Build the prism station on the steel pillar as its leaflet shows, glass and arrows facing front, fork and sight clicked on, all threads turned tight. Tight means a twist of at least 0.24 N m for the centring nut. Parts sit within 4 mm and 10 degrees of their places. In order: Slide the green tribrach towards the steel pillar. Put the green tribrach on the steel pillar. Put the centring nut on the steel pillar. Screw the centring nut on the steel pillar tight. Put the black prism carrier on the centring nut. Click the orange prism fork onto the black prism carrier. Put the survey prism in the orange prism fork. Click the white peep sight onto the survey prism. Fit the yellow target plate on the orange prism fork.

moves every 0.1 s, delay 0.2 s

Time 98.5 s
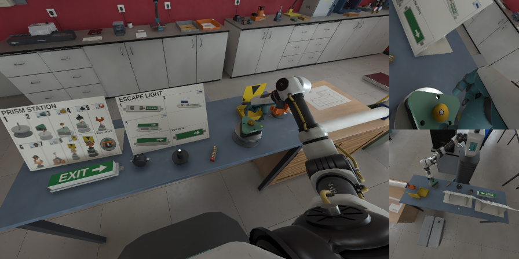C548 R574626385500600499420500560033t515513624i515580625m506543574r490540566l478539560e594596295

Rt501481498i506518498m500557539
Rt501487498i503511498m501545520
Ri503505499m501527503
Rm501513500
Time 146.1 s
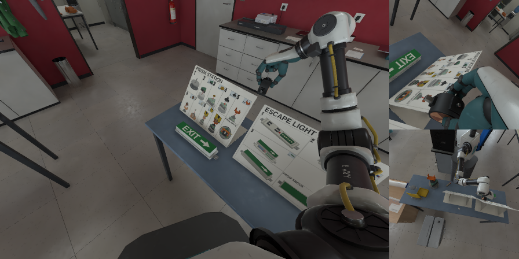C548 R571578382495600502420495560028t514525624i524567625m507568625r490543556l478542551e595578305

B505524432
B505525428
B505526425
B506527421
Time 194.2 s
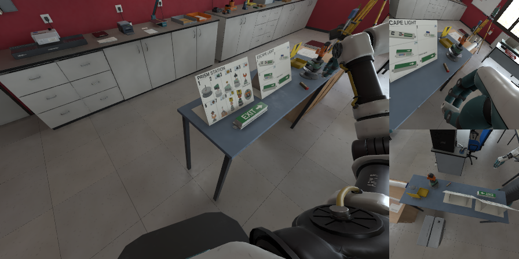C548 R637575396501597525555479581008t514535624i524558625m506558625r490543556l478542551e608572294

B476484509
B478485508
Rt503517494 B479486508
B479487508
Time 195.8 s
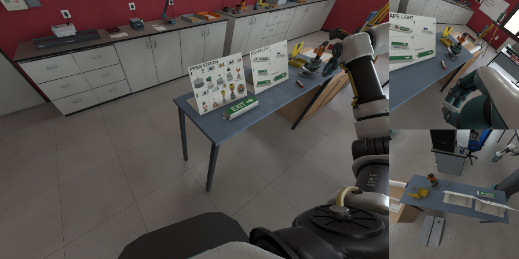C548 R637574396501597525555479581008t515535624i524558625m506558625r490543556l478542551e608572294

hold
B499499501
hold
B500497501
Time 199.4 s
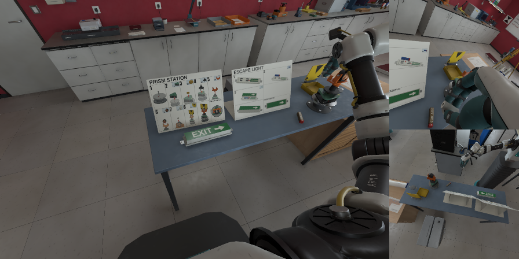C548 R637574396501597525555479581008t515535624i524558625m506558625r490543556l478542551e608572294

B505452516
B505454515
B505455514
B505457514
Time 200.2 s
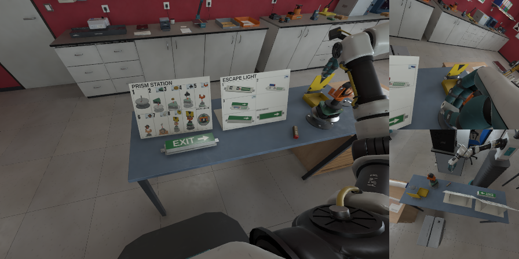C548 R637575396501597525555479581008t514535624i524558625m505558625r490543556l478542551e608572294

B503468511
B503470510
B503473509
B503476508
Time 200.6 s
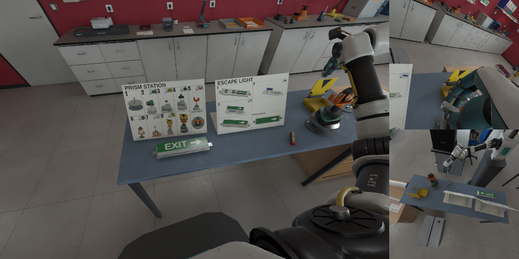C548 R637575396501597525555479581008t514535624i524558625m505558625r490543556l478542551e607572294

B502478507
B502481506
B502484505
B501486504
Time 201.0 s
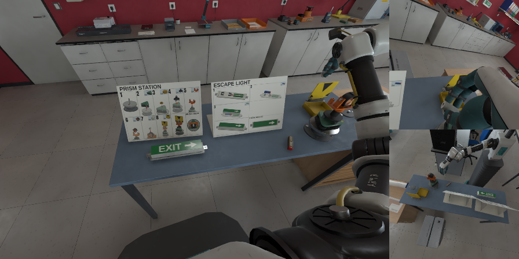C548 R637575396501597525555479581008t514535624i524558625m505558625r490543556l478542551e608572294

B501490503
B501493503
hold
B500499500
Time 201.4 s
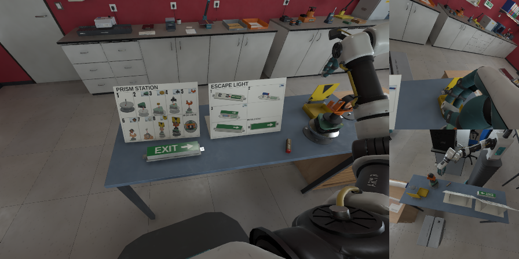C548 R637575396501597525555479581008t514535624i524558625m505558625r490543556l478542551e607572294

B500499500
B499497501
B498494502
B497492503
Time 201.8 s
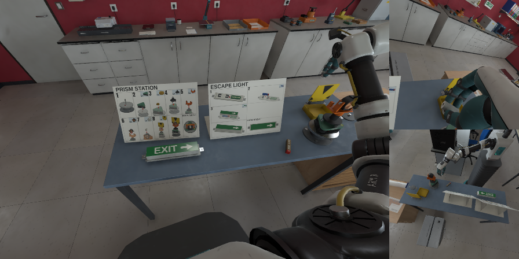C548 R637574396501597525555479581008t514535624i524558625m505558625r490543556l478542551e608572294

B496491503
B496489504
B495487505
B495485505
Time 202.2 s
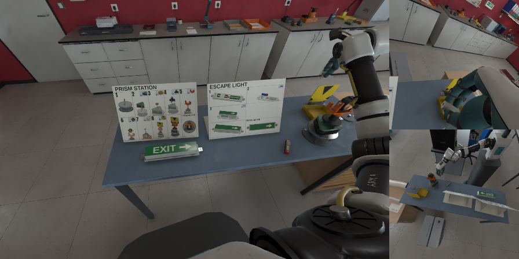C548 R637575396501597525555479581008t514535624i524558625m505558625r490543556l478542551e608572294

B494483505
B493481506
B493479507
B492478508
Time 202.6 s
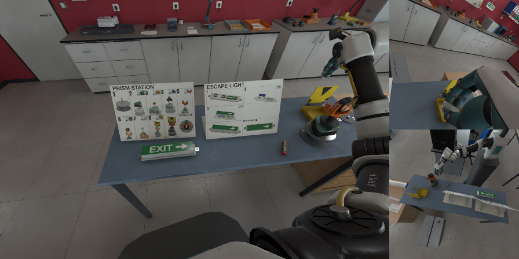C548 R637574396501597525555479581008t514535624i524558625m505558625r490543556l478542551e608572294

B492476508
B491474509
B491473509
B490472510
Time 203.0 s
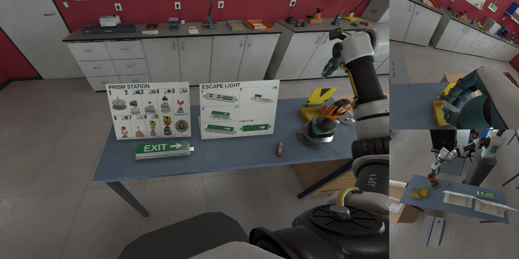C548 R637575396501597525555479581008t514535624i524558625m505558625r490543556l478542551e608572294

B489470510
B489469511
B489467511
B488467511
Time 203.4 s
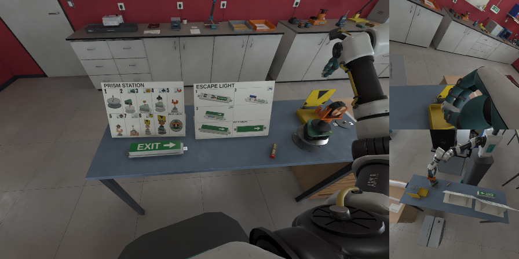C548 R637575396501597525555479581008t514535624i524558625m505558625r490543556l478542551e608572294

B487465512
B487464513
B487463513
B487462513
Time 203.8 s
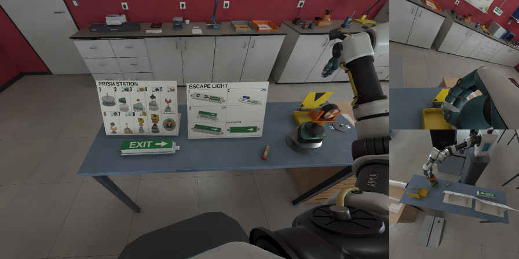C548 R637575396501597525555479581008t514535624i524558625m505558625r490543556l478542551e608572294

B487461513
B487461513
B486461513
B486460514
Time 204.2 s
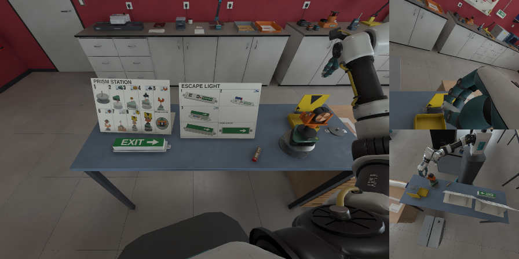C548 R637575396501597525555479581008t514535624i524558625m505558625r490543556l478542551e608572294

B486460514
B486459514
B486459514
B486459514
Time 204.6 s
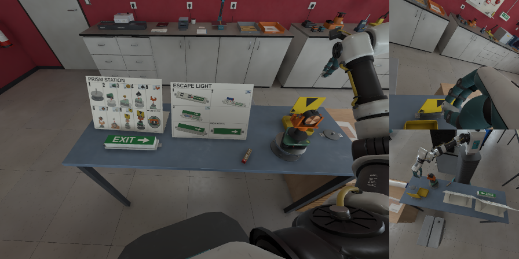C548 R637575396501597525555479581008t514535624i524558625m505558625r490543556l478542551e608572294

B486458514
B485458514
B485459514
B486460514
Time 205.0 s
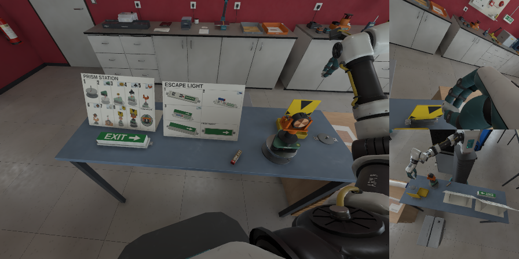C548 R637575396501597525555479581008t514535624i524558625m505558625r490543556l478542551e608572294

B486460514
B486460514
B487461513
B487462513
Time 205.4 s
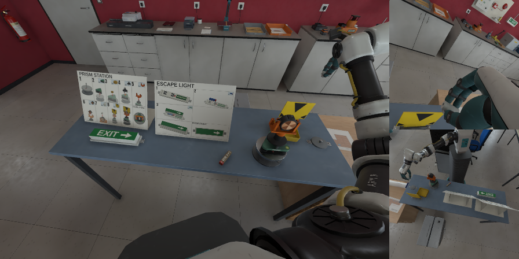C548 R637574396501597525555479581008t514535624i524558625m505558625r490543556l478542551e608572294

B487463513
B487463513
B488464512
B488465512
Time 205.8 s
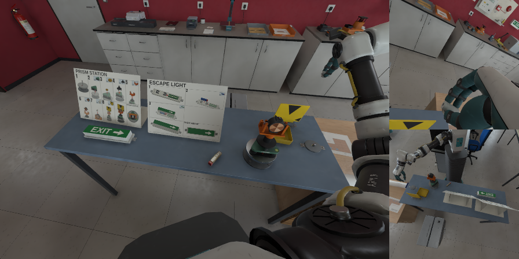C548 R637575396501597525555479581008t514535624i524558625m505558625r490543556l478542551e607572294

B488466512
B488467511
B489469510
B490471510
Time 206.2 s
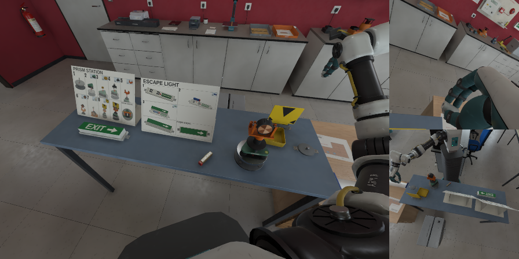C548 R637575396501597525555479581008t514535624i524558625m505558625r490543556l478542551e608572294

B490472510
B491473509
B491475509
B492476508
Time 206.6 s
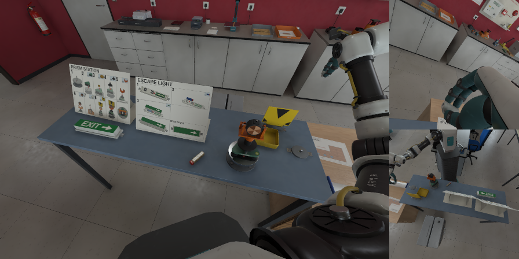C548 R637575396501597525555479581008t514535624i524558625m505558625r490543556l478542551e608572294

Ri499491496m500494497 B492478508
B493480507
B493481506
B494484505
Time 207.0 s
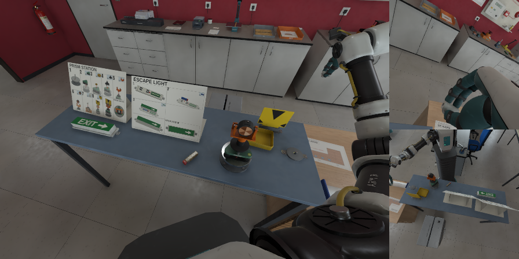C548 R637575396501597525555479581008t514535624i524558625m505558625r490543556l478542551e607572294

B495485505
B496487505
B496489504
B496491503
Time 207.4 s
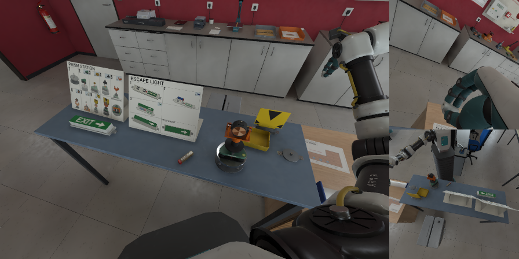C548 R637575396501597525555479581008t514535624i524557625m506559625r490543556l478542551e608572294

Rt503517494i498493497m500493497 B497493503
B498495502
B499496501
hold
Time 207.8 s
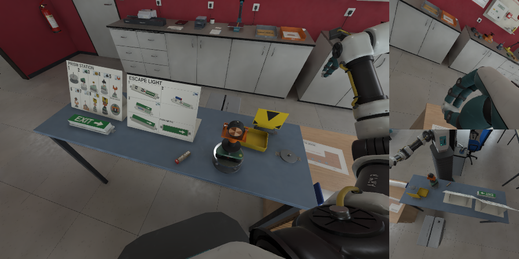C548 R637575396501597525555479581008t514535624i524557625m506559625r490543556l478542551e607572294

hold
hold
hold
hold
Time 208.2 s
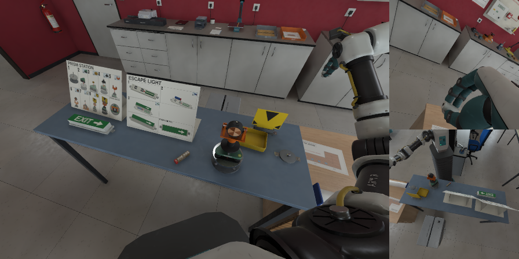C548 R637575396501597525555479581008t514535624i524558625m506559625r490543556l478542551e608572294

hold
R489498498499495499500
R478498498497490499500
R467498496496486498500
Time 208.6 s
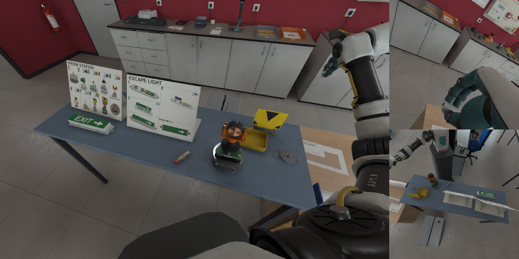C548 R637575396501597525555479581008t514535624i524558625m506559625r490543556l478542551e608572294

R461497496496483498500
R459498494495482498500
R459498493495481499500
R459499492496481499500
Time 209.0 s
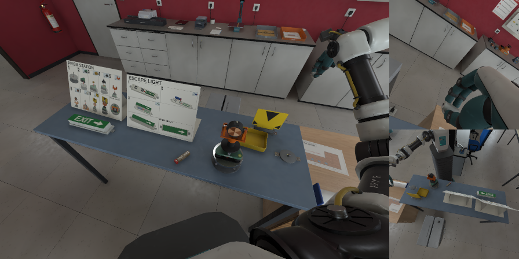C548 R624574395499598520537482591008t514535624i524558625m506559625r490543556l478542551e609572293

R459499491496481498500
R460500489496481498500
R460500489496481499500
R461500487497481499500
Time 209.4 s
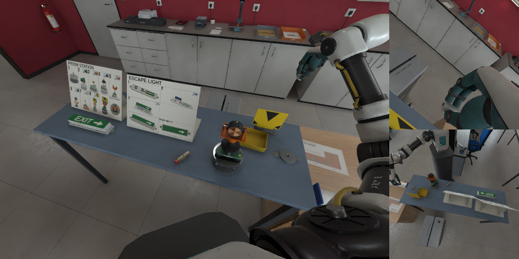C548 R608575392497599513511487599008t514535624i524558625m506559625r490543556l478542551e609572292

R460500486497480499500
R462500485497481498500
R462501485497481498500t504517494i498492497m499492496
R463501483498481499500
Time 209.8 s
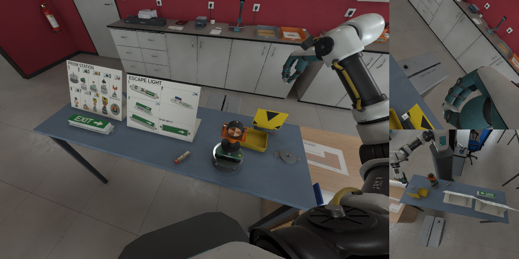C548 R592576386497600508484492598008t514535624i524558625m506559625r490543556l478542551e610571291

R464501482498480499500
R466501480498481499500
R466501480498481499500
R466501479498480499500t502517494i499491497m500494497
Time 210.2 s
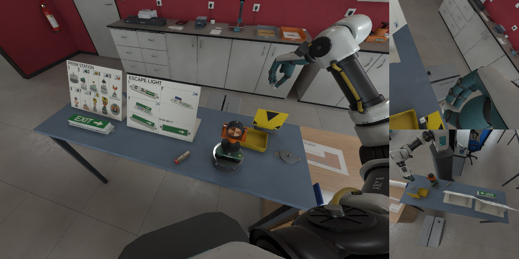C548 R578577380498600504459495591008t516535624i524558625m505558625r490543556l478542551e610571291

R466501478498480499500
R467502477499480499500
R469502476499481500500
R470502475499481500500
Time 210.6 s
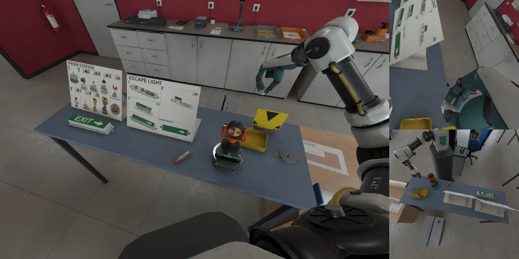C548 R565578371499600502436498576008t516535624i524558625m505558625r490543556l478542551e610572291

R470502474499481500500
R471502474499481500500
R472502473499481501500
R473503473499481501500
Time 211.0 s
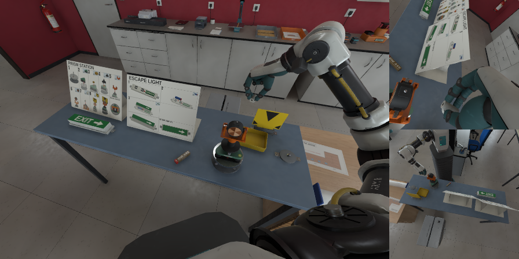C548 R553580361499600501418499557008t515535624i524558625m505558625r490543556l478542551e610572291

R475504474499482501500
R481508480499486501500
R487513487500491501500
R493518493500496501500t501517494
